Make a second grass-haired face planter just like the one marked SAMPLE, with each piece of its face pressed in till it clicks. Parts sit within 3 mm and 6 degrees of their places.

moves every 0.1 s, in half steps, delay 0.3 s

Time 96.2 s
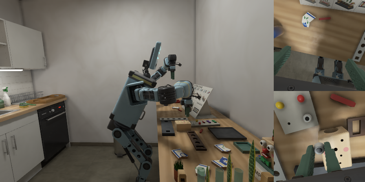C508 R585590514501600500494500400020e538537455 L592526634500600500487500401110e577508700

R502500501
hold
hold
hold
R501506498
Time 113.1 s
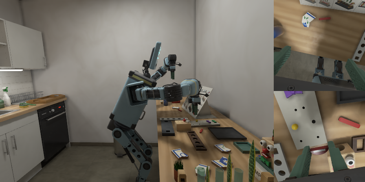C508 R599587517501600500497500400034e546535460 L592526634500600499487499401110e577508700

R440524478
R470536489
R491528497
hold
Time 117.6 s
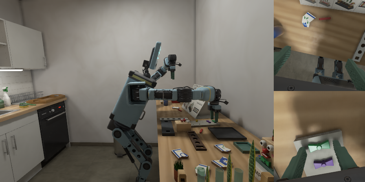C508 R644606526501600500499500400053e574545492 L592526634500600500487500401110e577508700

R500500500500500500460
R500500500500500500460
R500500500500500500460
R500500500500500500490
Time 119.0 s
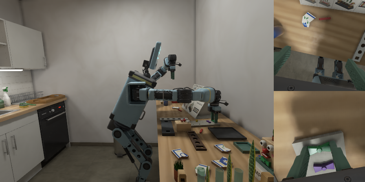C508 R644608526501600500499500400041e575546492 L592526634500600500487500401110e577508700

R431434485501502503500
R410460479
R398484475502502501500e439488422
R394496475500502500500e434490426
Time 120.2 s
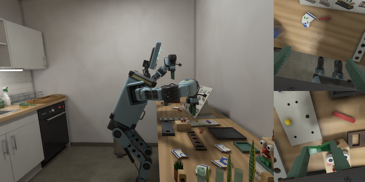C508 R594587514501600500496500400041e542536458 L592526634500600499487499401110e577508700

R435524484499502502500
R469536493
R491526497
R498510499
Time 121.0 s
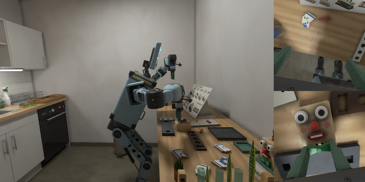C508 R568593508501600499494499400041e519540448 L592526634500600500487500401110e577508700

R498514499
R498514499
hold
hold
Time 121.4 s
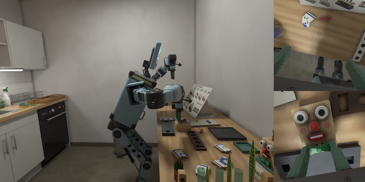C508 R568594508501600499494499400041e519540448 L592526634500600500487500401110e577508700

hold
R500506500502498501510
R500506500502498501507
hold
hold
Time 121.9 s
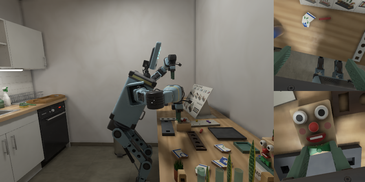C508 R568595508501600499494499400041e519541448 L592526634500600500487500401110e577508700

R499492502
R499478502
R500468500500500500460
R500468500499502502460
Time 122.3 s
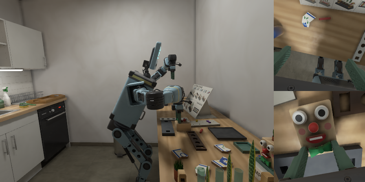C508 R568596508501600500495500400048e519541448 L592526634500600500487500401110e577508700

R500476500499502502466
hold
R500506500
R500520500
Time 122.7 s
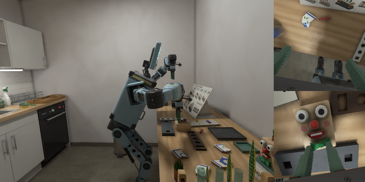C508 R568590508500600500494500400020e519539448 L592526634500600500487500401110e577508700

R500524500
R501520498
R500516500
R499518497
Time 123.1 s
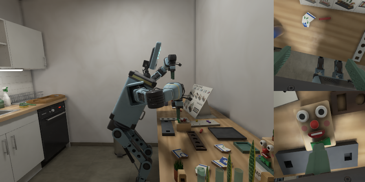C508 R568591508500600500494500400000e519540448 L592526634500600500487500401110e577508700

R499522497
R500526496
R500526494
hold
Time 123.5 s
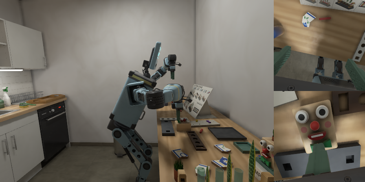C508 R568593509501600500494500400000e519541448 L592526634500600499487499401110e577508700

hold
R500496494e500492500
R505476493e504482501
R520480497e515488506
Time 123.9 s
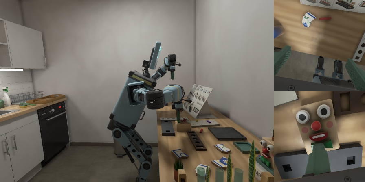C508 R568594509501600500494500400000e519541448 L591526635500600499487499401110e577508700

R532500499
R526512499
R511516500
R501516498
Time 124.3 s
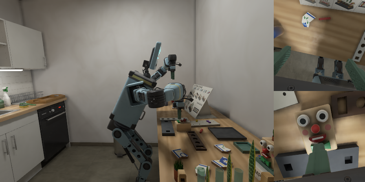C508 R571591508500600500494500400000e521539449 L592526634500600500487500401110e577508700

R501518498
R501522498
R501526498
hold
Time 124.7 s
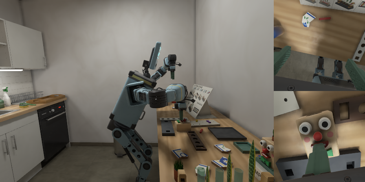C508 R573593508500600500494500400000e523540449 L591526634500600500487500401110e577508700

hold
hold
R501496498
R503474499
R522470499
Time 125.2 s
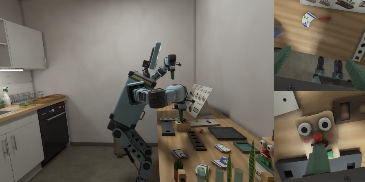C508 R573595508500600500494500400000e523540449 L591526634500600499487499401110e577508700

R537484499
R528502500
R509512499
R501516498
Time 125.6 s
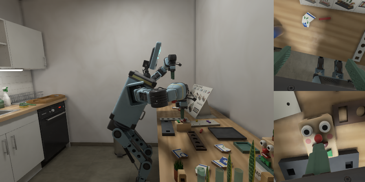C508 R577590508500600500494500400000e526539450 L592526634500600500487500401110e577508700

R498516499
R498522499
R501526498
R501520498
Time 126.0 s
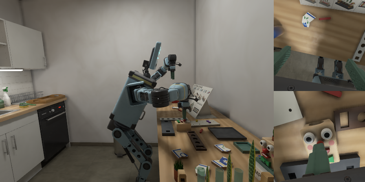C508 R579592508500600500494500400000e527539451 L591526634500600500487500401110e577508700

hold
hold
R505502493
R511488487
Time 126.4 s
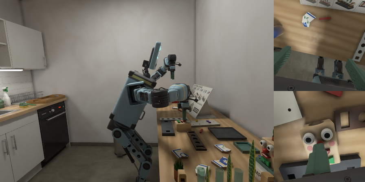C508 R578593508501600500494500400000e527540451 L591526634500600499487499401110e577508700

R524490477e498490499
R527500474
R517510483
R507514494
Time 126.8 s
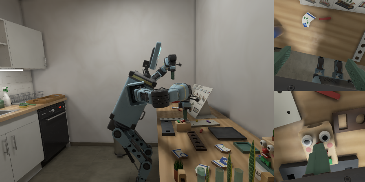C508 R580592506500600500494500400000e527540451 L592526634500600500487500401110e577508700

R500514500
R500516500
R500522500
R500524500
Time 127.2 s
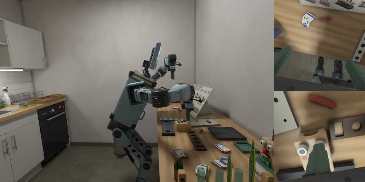C508 R584593503500600500494500400000e527539451 L592526634500600500487500401110e577508700

hold
hold
hold
R500496504
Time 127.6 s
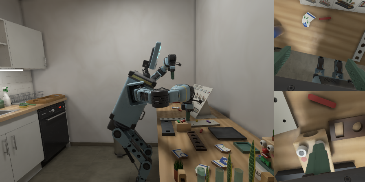C508 R583594503501600499494500400000e527540451 L591526634500600499487500401110e577508700

R501478515
R502476539
R502492556
R502510539
R501516513
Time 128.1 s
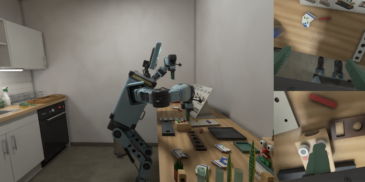C508 R584592504500600500494500400000e528539451 L592526634500600500487500401110e577508700

R500516500
R498518499
R499522497
R499526497e500504500
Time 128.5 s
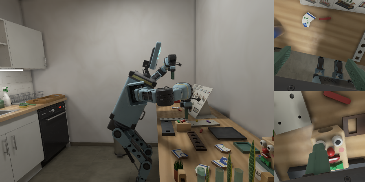C508 R584593512500600500494500400000e534539453 L592526634500600500487500401110e577508700

Re498496499
hold
hold
hold
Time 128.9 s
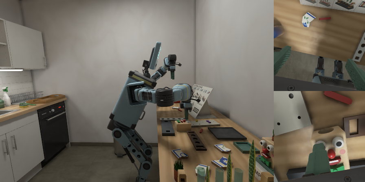C508 R584594512501600500494500400000e534539453 L592526634500600499487499401110e577508700

R499496497499500502540
R499474497500500504540
R503466497503500516540
R506474496503500531540
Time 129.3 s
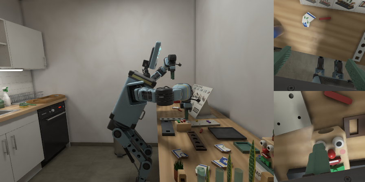C508 R584594512500600500494500400000e534538453 L592526634500600499487499401110e577508700

R509490493504500542540
R510502491504500546540
R510508491503500548537
R510506491502500548500e559496541
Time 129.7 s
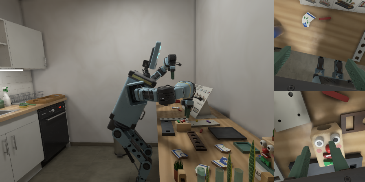C508 R585589511488599501494500400045e538537455 L591526634500600500487500401110e577508700

R510504491502500548500e556484544
R510504491502500546500e557486549
R507510492504500542500e552488549
R500518494503500537500e542496543
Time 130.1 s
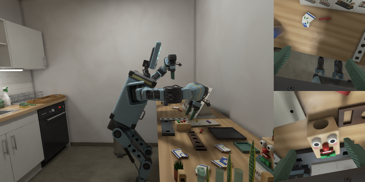C508 R587590509453588503494500400096e550537463 L592526634500600500487500401110e577508700

R491526495500500523500e524500526
R484532498498500510500e508506507
R489520500
hold
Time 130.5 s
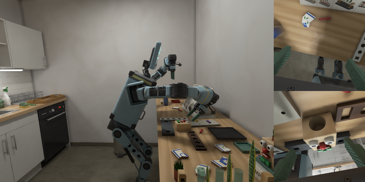C508 R588592507427568505494500400096e561535473 L592526634500600500487500401110e577508700

hold
R500500500
R496502499
R482514497502498501500
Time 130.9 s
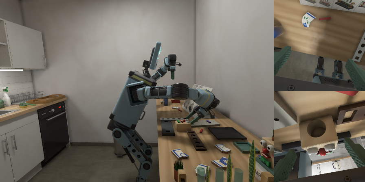C508 R586596507424565505494499400096e562536474 L592526634500600500487500401110e577508700

R467528498
R460536500
R457536501
R459534502
R463530501
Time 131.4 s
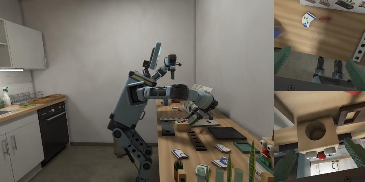C508 R582599507424564504494500400096e560537472 L592526634500600500487500401110e577508700

R478518501
Re500498500
hold
R502500501500500500460
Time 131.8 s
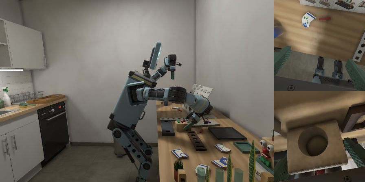C508 R573607507424564504494500400096e555540467 L592526634500600500487500401110e577508700

R499500502500500500460
R500500500500500500460
R500500500500500500460
R500500500500500500490
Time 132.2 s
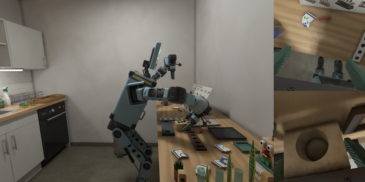C508 R573608507424564505494500400094e555540467 L592526634500600500487500401110e577508700

R500500500500500500490
R500500500500500500490
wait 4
R500476500
R504450501499500497500
R515426506499500491500
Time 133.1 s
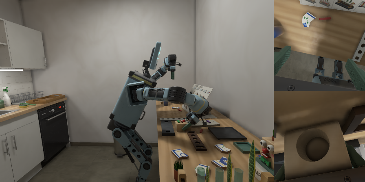C508 R572608507424564505494500400074e555540467 L592526634500600500487500401110e577508700

R527420508498500482500e491452497
R547442511497502467500e491452501
R563474515496502458500
R569492515496502454500
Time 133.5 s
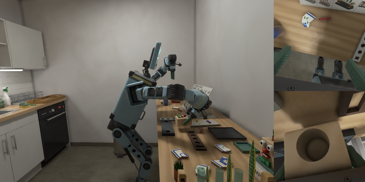C508 R575596508427568504494500400074e553536466 L592526634500600500487500401110e577508700

R571496516495502451500
R573496516495502451500
R573494516495502451500e497482503
R571494516497502452500e497482503
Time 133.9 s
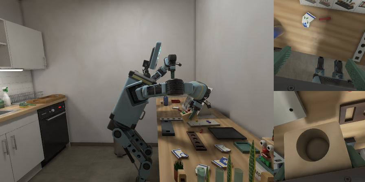C508 R588590511453588502493499400074e552528466 L592526634500600500487500401110e577508700

R571494516497500452500
R573492516495502451500
R573492516495502451500
R574492515495502451500
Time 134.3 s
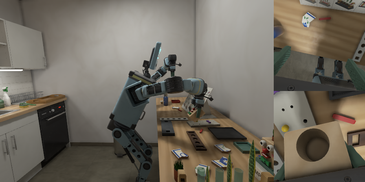C508 R604590515488599500491499400074e551524467 L592526634500600500487500401110e577508700

R572490514495502451500e501494503
R571488516495502451500e506496507
R567488514496502454500e510502508
R553490511497500463500e509506505
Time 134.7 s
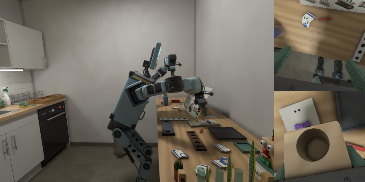C508 R620588518525597496489499401074e552524467 L592526634500600500487500401110e577508700

R539490510498500471500e507504505
R519496505499500485500
hold
hold
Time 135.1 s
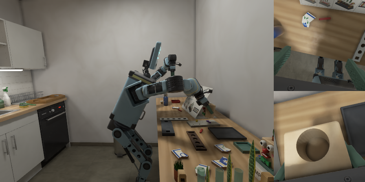C508 R634586521553584493488500401074e553523469 L592526634500600500487500401110e577508700

R500500500
R500500500
B500498500
B501494500
B501489500
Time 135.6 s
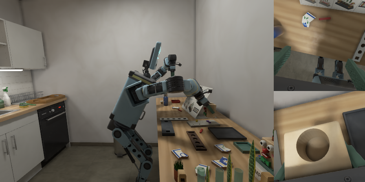C508 R635586522557582493488500401074e554524469 L592526634500600500487500401110e577508700

B501485500
B501481500
B502477500
B502474500
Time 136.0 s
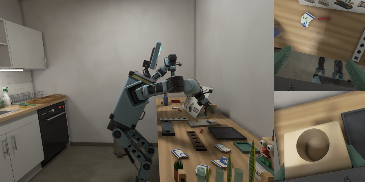C508 R635586520557582493488500401074e554524467 L592526632500600499487499401110e577508697

B503471500
B503469500
B503466501
B503465501
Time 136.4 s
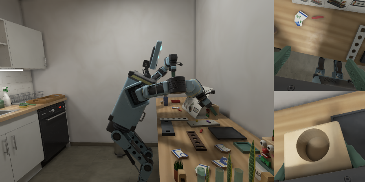C508 R635586508557582493488500401074e553524454 L591526620500600499487499401110e576508684

B503464500
B503463500
B503463500
B503464500
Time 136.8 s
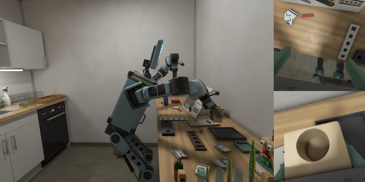C508 R634586495557582493488500401074e553524442 L590526607500600500487500401110e575508673

B503465500
B503466500
B503467500
B502470501
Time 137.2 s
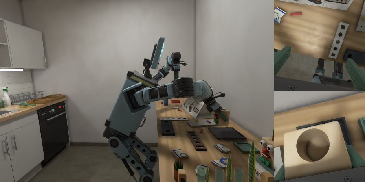C508 R633586478557582493488500401074e552524426 L590526591500600500487500401110e574508656

B502473501
B502477500
B502480500
B501484500
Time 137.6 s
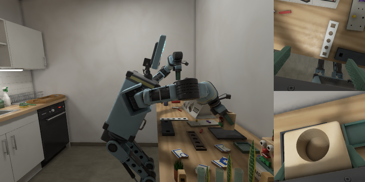C508 R633586464557582493488500401074e551524411 L589526576500600500488500401110e574508642

B501488500
B501492500
hold
hold
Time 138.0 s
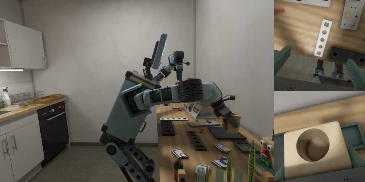C508 R632586455557582493488500401074e551524402 L589526567500600500488500401110e573508633

hold
hold
hold
hold
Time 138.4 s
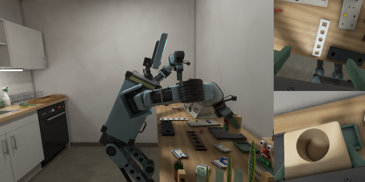C508 R632586453557582493488500401074e551524400 L588526565500600500488500401110e573508631

hold
hold
R496506505
R494516511498502499500
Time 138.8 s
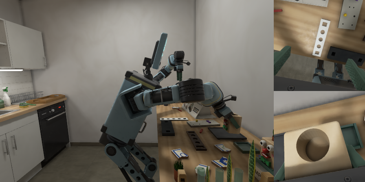C508 R632586453557582493488500401074e551524400 L588526565500600500488500401110e573508631

R497522509
R499520504
R500512500
hold
hold
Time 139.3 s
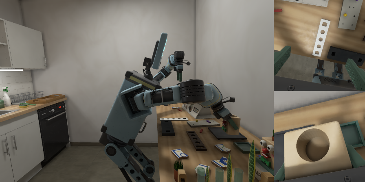C508 R632589454557582492487499401074e552525401 L588526565500600500488500401110e573508631

hold
R508500478501500496500
R516502451500500494500
R524506430499500491500e472512472
